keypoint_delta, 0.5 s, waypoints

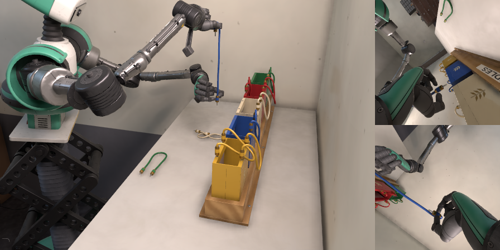R 99 199 1200, 83 19 53, -56 14 82, 0, tips 18 35 106, 19 56 107, 7 45 63, -10 43 56, -22 42 51. L 110 449 1198, 74 6 -67, 67 -1 74, 10, tips 17 -29 107, 17 -65 108, 6 -43 74, -10 -40 66, -21 -39 60. Base. Camera 641, 0 42 91, 100 1 0

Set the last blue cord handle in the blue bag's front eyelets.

R500500500502499497497501504t502512494i502486490m500500500r500499500l501500500 L502501497495501496505501506t500495500i500505500m500500500r500500500l501500500 B500500500
